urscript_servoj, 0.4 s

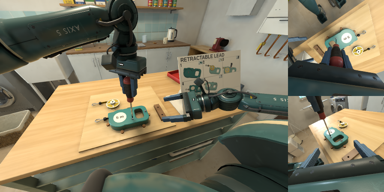R joints 63 109 -80 141 -27 22 -77, 337 -227 109, 51 77 -38, 83 -56 -1, 110. L joints 110 -2 -81 79 -72 101 -145, 388 -91 197, 0 0 -100, 76 65 0, 29. Torso joints 309. Base. Camera 109 -33 399, 73 -30 -62, -38 -93 0
servoj([1.1026, 1.8954, -1.3895, 2.4522, -0.4662, 0.3894, -1.3382]) # right
rq_move(1) # right
servoj([1.9160, -0.0343, -1.4185, 1.3779, -1.2523, 1.7674, -2.5384]) # left
rq_move(188) # left
set_torso([0.309])
set_base([0.000, 0.000, 0.0000])

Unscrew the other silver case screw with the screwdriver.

servoj([1.1019, 1.8940, -1.3890, 2.4512, -0.4668, 0.3893, -1.3374]) # right
servoj([1.9012, -0.0298, -1.4284, 1.3962, -1.2629, 1.7529, -2.5307]) # left
rq_move(254) # left
set_base([0.000, 0.000, 0.0001])
